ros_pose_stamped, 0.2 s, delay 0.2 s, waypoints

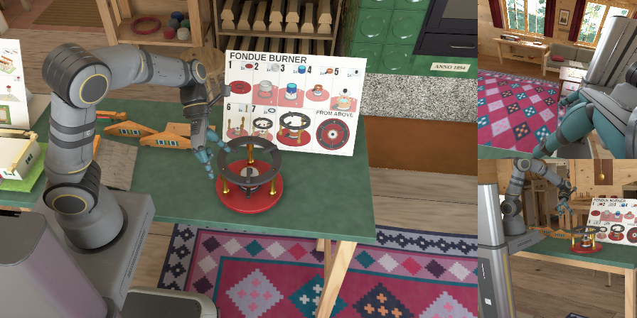R 215 -265 233, -14 -55 -82, -96 28 -2, 55, tips 12 -7 104, 12 85 105, 6 37 62. Base. Camera -402 -422 936, 66 12 -74, 14 -99 -3
pose: {position: {x: 0.2151, y: -0.2653, z: 0.2328}, orientation: {x: 0.573, y: -0.764, z: 0.185, w: 0.232}}
gripper: {position: 0.0547}
thumb: {thumb_x: 0.0122, thumb_y: -0.0065, thumb_z: 0.1044}
index: {index_x: 0.0122, index_y: 0.0850, index_z: 0.1051}
middle: {middle_x: 0.0056, middle_y: 0.0366, middle_z: 0.0618}
base: {forward: 0.0000, left: 0.0000, turn_left: 0.000}

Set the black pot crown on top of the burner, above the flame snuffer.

pose: {position: {x: 0.2070, y: -0.2570, z: 0.2404}, orientation: {x: 0.550, y: -0.780, z: 0.173, w: 0.244}}
gripper: {position: 0.0540}
thumb: {thumb_x: 0.0122, thumb_y: -0.0068, thumb_z: 0.1047}
index: {index_x: 0.0122, index_y: 0.0859, index_z: 0.1052}
middle: {middle_x: 0.0056, middle_y: 0.0374, middle_z: 0.0611}
base: {forward: 0.0006, left: 0.0001, turn_left: 0.000}
